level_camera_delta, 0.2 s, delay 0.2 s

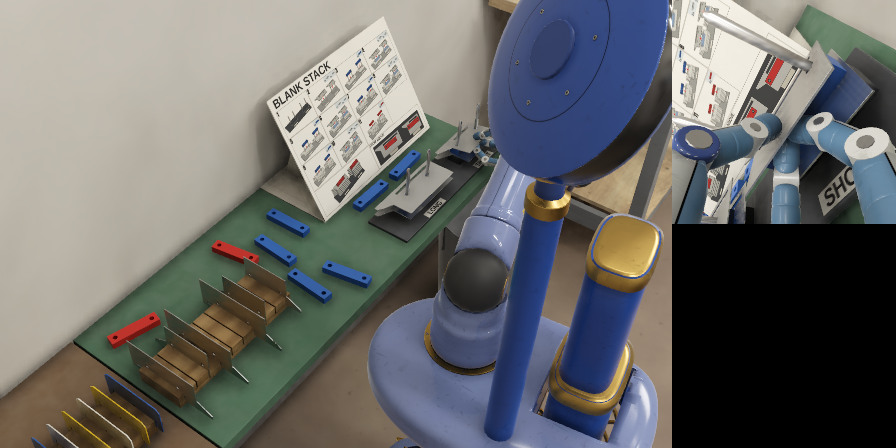R 323 1323 1631, -80 14 59, 9 99 -11, 4, tips 0 -11 146, 8 6 146, -7 6 146. Base. Camera 1379, -1 70 72, 100 1 0

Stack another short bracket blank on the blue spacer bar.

R500500500500500500516t500494500i510504501m493503500 B500500500
